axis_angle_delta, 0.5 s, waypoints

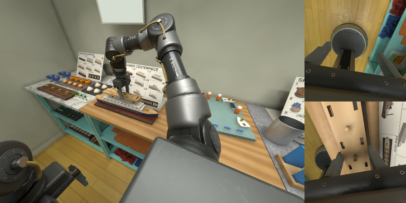R 509 -503 140, 0 0 -100, 6 -100 0, 57. L 317 -21 127, 0 0 -100, 0 -100 0, 110. Base. Head -63 35. Camera 90 -79 490, 37 -73 -58, -89 -45 0

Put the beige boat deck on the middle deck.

right position: 0.0 0.0 -0.9; rotation: 0.12 -0.99 0.04 0.1; gripper: 4.7
left position: 0.0 0.0 0.0
base: 0.0 0.0 0.0
